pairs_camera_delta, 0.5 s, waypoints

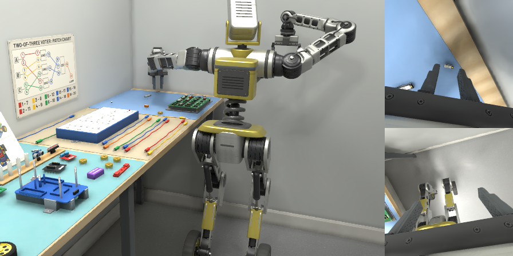R 466 -343 1998, -1 95 30, 95 10 -29, 110. L -210 -251 2424, -2 95 30, 90 -11 42, 36. Base. Camera 536, 2 -95 -30

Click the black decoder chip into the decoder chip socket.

R: position x=+0 y=+0 z=+0 rotation rx=+0.1 ry=-0.1 rz=+0.5 | L: position x=-1 y=+13 z=+5 rotation rx=+0.1 ry=+0.0 rz=+0.2 grip=-7 | base forward=-1 left=+0 turn_left=+0.0
